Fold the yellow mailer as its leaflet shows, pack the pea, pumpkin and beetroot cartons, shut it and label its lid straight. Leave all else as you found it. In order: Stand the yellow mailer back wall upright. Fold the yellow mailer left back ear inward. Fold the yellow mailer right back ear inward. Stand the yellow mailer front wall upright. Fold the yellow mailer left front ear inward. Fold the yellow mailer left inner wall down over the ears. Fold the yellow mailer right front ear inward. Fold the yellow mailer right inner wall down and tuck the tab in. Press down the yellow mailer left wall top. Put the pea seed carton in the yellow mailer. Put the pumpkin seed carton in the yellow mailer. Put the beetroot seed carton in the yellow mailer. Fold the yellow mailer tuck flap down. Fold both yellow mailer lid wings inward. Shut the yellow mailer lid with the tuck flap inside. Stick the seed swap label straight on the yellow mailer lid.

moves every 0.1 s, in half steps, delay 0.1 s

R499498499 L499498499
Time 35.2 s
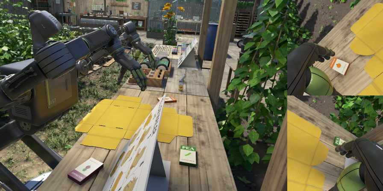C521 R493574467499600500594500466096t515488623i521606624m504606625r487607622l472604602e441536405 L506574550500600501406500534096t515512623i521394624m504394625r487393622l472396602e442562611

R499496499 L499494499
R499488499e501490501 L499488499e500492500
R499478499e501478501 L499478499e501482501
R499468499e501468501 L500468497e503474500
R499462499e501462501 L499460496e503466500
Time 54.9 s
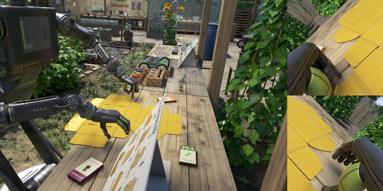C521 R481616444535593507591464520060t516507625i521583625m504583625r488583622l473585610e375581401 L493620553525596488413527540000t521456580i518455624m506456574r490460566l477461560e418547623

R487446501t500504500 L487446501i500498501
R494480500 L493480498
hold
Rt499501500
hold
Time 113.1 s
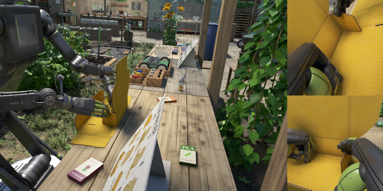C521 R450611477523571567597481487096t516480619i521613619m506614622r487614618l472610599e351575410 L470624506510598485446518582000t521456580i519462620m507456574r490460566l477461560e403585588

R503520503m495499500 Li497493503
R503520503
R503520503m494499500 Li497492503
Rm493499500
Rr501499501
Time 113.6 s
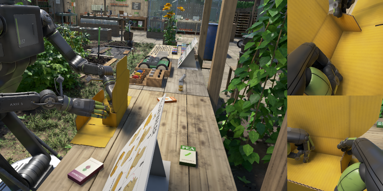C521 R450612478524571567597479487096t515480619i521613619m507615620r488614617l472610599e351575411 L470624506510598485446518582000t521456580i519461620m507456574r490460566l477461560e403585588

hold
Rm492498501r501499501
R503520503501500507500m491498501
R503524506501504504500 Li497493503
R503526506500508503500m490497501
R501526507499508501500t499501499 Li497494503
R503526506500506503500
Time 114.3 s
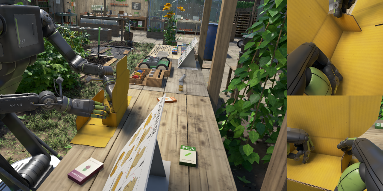C521 R451612478528570566596476484096t514480619i521613619m507615620r487614617l472610598e349578414 L470624506510598485446518582000t521456580i519461620m507456574r490460566l477461560e403585588

R503524503t500501500m489496502
hold
Rm488495502
Rt501500500m488494502r502498501
Rm487493502
Rr503498501
R503524500t501499500 L494514511501498501500
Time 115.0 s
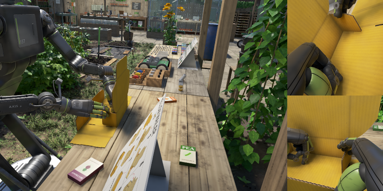C521 R451613479532569565595473482096t515481618i521613619m506616621r486614617l472610598e346581417 L470624506510598485446518582000t521456580i519461620m507456574r490460566l477461560e404585588

Rm487492501 L488480517499492499500
R501526501 L486444511493486496500i498497501
Rm486492501r504499501 L489414500488484490500i499498501
L488410490483486485500i499498501
Rm486491502 L489408480478486482500
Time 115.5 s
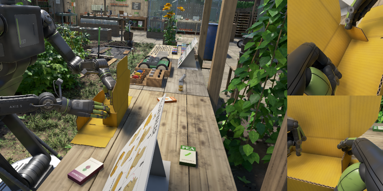C521 R451613479533569564594472482096t516480618i521613619m506616620r486615618l472611598e346582417 L467611507516597480439526575000t521456580i518454624m507456574r490460566l477461560e400587592

Rm485490502 L492416471478484480500i500499501
Rr505498500 L497430465479480478500e477518470
R500526500m485489502 L501442458482478478500e487512468
Rt499501501m485488502 L504452455484476480500e493508463
Rr506498501 L504456452485476478500e493508455
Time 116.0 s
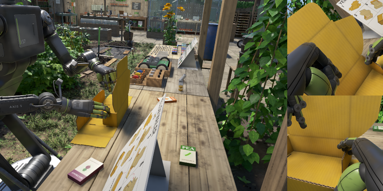C521 R451613479532569564594472483096t516480618i521613619m506616620r486615617l472611598e346581417 L466589496542585467435553554000t521456580i518454624m507456574r490460566l477461560e394592584

Rm485488502 L503456451485476478500e493506449
Rl500501499 L504456452485474478500e485508437
Rm484487502 L506456451485474478500e474508426
Rr507498501 L511464456488478481500e488500437
L525474468490484487500e515488464
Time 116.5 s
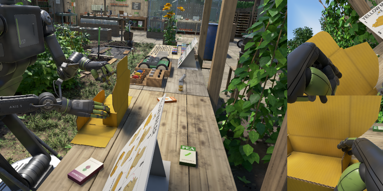C521 R451613479533569564594472483096t515480619i521613619m506616620r486615617l472609599e346581417 L467578484562571468437570533000t521456580i518454624m507456574r490460566l477461560e391593570

Rm484486502 L542484480495492491500e537480484
Rm483486502 L554492490e550472500
Rr508498500 L560498493e559464507
Rm483485502 L561504495e563460512
Rt500502500 L558506495m499500500e552462509
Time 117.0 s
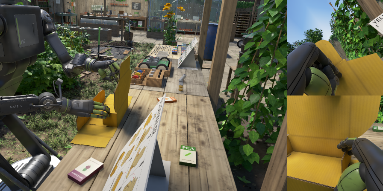C521 R451613479533569564594472482096t515480619i521613619m506615621r486614617l472609599e346581417 L479575479568567470439575528000t521456580i518454624m507456574r490460566l477461560e400587566

Rm482485502 L548506496e533474500
L533506497e516486496
Rt499500500r509499500
Li499497501
L504500502
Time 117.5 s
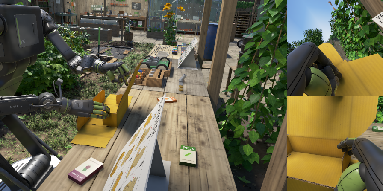C521 R451613478533569564594472482096t515481619i521613619m506614621r486614617l472610599e346582417 L488576478568567469439574528000t521456580i518455624m506456574r490460566l477461560e408581566

Rt499499499 L501500501i499496501
Rm482485502 L494498503i499495502
Rt499499500r510499500 L479498506
L459496509i499495502
L442496511
L430498511e468526516
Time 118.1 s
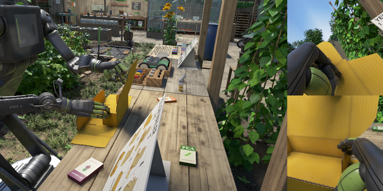C521 R451613478533569564594472482096t515480619i521613619m506614621r487614617l472610598e346582417 L482575479568567469439574528000t521456580i517451625m506456574r490460566l477461560e406583568

Rm482485503 L443502510e474520513
L474502505i500501500e487510507
Rm482484503r511499500 L499502501e497502500
Rt500501500 Le501500499
hold
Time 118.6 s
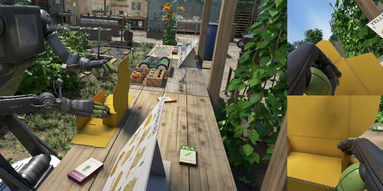C521 R451613478533569564594472482096t515480619i521613619m506614621r487614618l472610598e346582417 L471575480568567469439575528000t521456580i517452625m506456574r490460566l477461560e401587570

Rm482484502r511500499
hold
L504500504
Rt500499500
Rm483484501
Rr512501499
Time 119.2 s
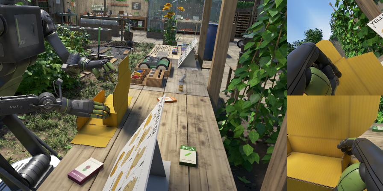C521 R451613478533569564594472482096t516480619i521613619m506614621r487614618l472610598e346582417 L471575481568567470439575528000t521456580i517452625m506456574r490460566l477461560e401587571

hold
L503502509
L504506545499502501500
Rt499501500 L507510584498504504500
L508512605498504504500e495496606
L508514608498506504500
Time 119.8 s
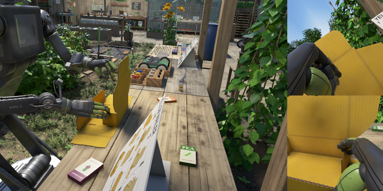C521 R451613478533569564594472482096t516480619i521613619m507614621r488614618l472610598e346582417 L471576492566568468439574528000t521456580i517452625m506456574r490460566l477461560e400588580

L508514605500506506500
Rr511501499 L510516601500506506500
L520518600498506504500
Rr511502498 L528522597498506504500e484460597
Rm482484502 L531524597500506506500
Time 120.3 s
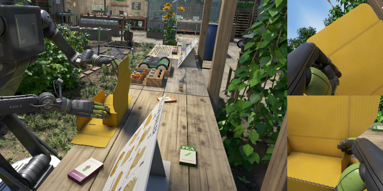C521 R451613478533569564594472482096t516480619i521613619m507614621r488614617l472610598e346582417 L475581523561570463437571531000t521456580i517452625m506456574r490460566l477461560e395581614

Rt499500500 L535524593501506504500
L542520568500506503500
R497526503 L550512535500504503500
Rt499500500 L553504510
L553502494
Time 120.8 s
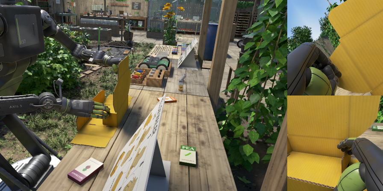C521 R451613478533569564594472482096t516480619i521613619m507614621r488614617l472610598e346582417 L485585539558572461437570534000t521456580i517452625m506456574r490460566l477461560e395573625

L543502490i500501500
L531500492
L517500495i500498501
L509500497
Rr511502499 Li499496501
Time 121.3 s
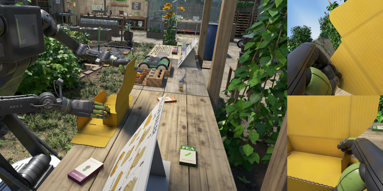C521 R451613478533569564594472481096t516480619i521613619m507614621r487614617l472610598e346582417 L493586537557572461437569534000t521456580i518455624m506456574r490460566l477461560e401571622

L499500499
L481500504i499495502
L463504507500500503500i499495502
Rm482483502 L453514509503502509500i499495502
L455524507504508516500i500499500
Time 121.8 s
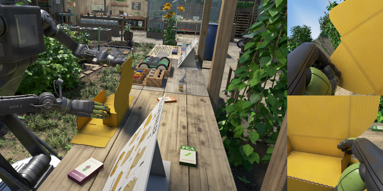C521 R451613478533569564594472481096t516480619i521613619m507615621r488614617l472610598e346582418 L487586538556573461436568534000t521456580i517450625m506456574r490460566l477461560e398572624

Rm482482503 L460534504506512524500i500503499
L467542503506514530500
L473550501509514533500e530440524
L480554499510512531500i500499500
L492534500508506520500
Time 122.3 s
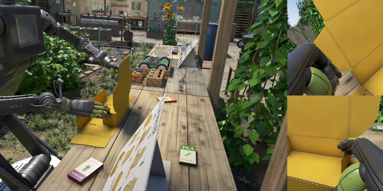C521 R451613478533569564594472481096t516480619i521613619m507615621r488614617l472611598e346582417 L476597540533586461426549546000t521456580i517453624m506456574r490460566l477461560e400561632

hold
hold
Li500498501
Rm482481502 L501500499
Rt498500500 L500500497
hold
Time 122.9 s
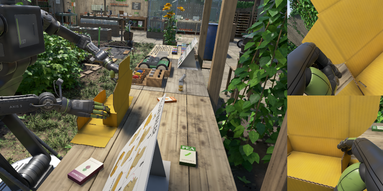C521 R451613478533569564594472481096t516480619i521613619m507615621r488614618l472611598e346582418 L475600540527589463424543548000t521456580i518453624m506456574r490460566l477461560e402558632

hold
Rm483481502
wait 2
L504534493498500504500
L506564486497500508500
L501562472500498508500
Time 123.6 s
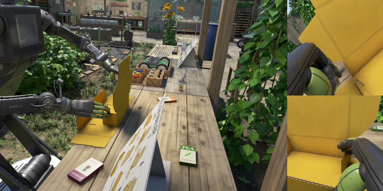C521 R451613478533569564594472481096t515480619i521613619m507614621r488614618l472611598e346582418 L475607538524589462422542547000t521456580i518452625m506456574r490460566l477461560e403561630

L494540459501496507500
L492518447503492503500
L491508437504490499500
Rt499501500m483481502r511503498 L498504431506486492500i499498501
Rr512502498 L502502421503486486500e497560423
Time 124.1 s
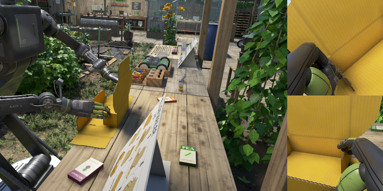C521 R452613478533570563594472481096t514480619i521613619m507616620r487615617l472611598e346582417 L474613529526591467419539543000t521456580i518456623m506456574r490460566l477461560e403570621

Rt501501501m483479503 L519502435505484479500i499495502e494552426
R496528507r512501499 L527500456505488479500i499498501e493540438
Rm483478503 L518500478502494487500i499498501
R494526508t501501500r512501499 L507500493
Rr512500499
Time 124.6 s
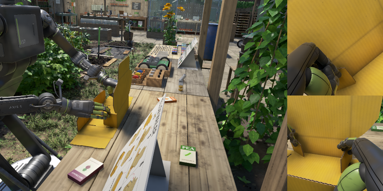C521 R452613478533569564594472481096t515480619i521613619m507616621r487615617l472611598e346582417 L478613515542587472421549537000t521456580i517452625m506456574r490460566l477461560e402582605

Rm483477503
hold
Rm483476502
hold
Rm484476502r512499499 L501500504
Rt500499500m484476502 L491500514500502506500
Rr513499500 L484500526498504513500
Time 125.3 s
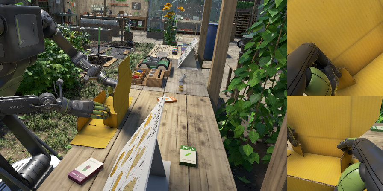C521 R452613478533569564594472481096t516480619i521613619m507615620r487615616l472611598e346582417 L477613516540587472421548537000t521456580i517452624m506456574r490460566l477461560e401581606

Rm484476502 L482498542497508517500
L481492553494512517500
L487470553494510511500
Rt500501500 L490450548497506506500i500499500
Rm484475502 L470456547499510499500i500499500
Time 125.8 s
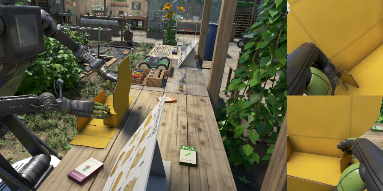C521 R452613478534570564594472481096t516480619i521613619m507615620r487615617l472611598e346582417 L472607529528590466419541541000t521456580i517452624m506456574r490460566l477461560e402571622

Rm484475503 L448474552496514493500i500499500
L426492559495518489500e435464577
L416502563495522486500i500498501
L413510563493522487500i500498501
L422518554495518489500
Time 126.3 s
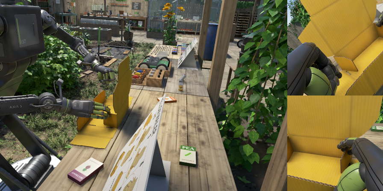C521 R452613478534570564594472481096t516480619i521613619m507615621r487615617l472611598e346582417 L452604544531585457431551552000t521456580i518453624m506456574r490460566l477461560e383561641

L451542533500506497500
Rm484474502 L483562508505492506500
L501546499504490507500
L504518499
Rr513499500
